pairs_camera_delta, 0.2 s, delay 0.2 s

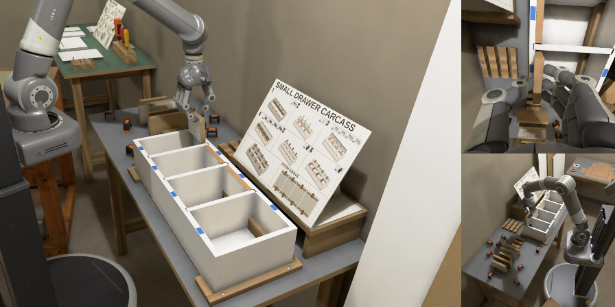R -121 -145 1436, -1 88 48, -87 23 -43, 14, tips 0 -20 176, 30 17 178, 0 17 178, -30 17 178. Base. Camera 835, 5 -86 -50

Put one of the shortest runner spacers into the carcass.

position x=+1 y=+13 z=+6 rotation rx=+1.3 ry=-0.2 rz=+0.5 grip=-14 thumb thumb_x=+0 thumb_y=+7 thumb_z=-2 index index_x=+0 index_y=-4 index_z=-1 middle middle_x=+0 middle_y=-4 middle_z=-1 ring ring_x=+0 ring_y=-3 ring_z=-1 | base forward=+0 left=+0 turn_left=+0.0
